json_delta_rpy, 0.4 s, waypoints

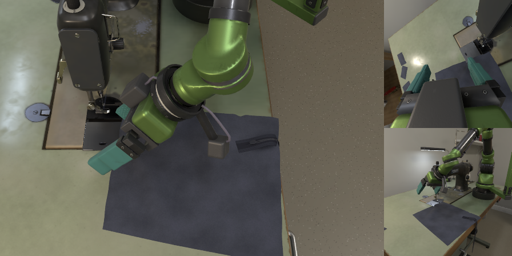R 418 191 111, 42 -49 -76, -86 -47 -17, 94. Camera 642 541 705, -43 -39 -82, -69 72 2

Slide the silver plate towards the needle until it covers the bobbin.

{"done": true}
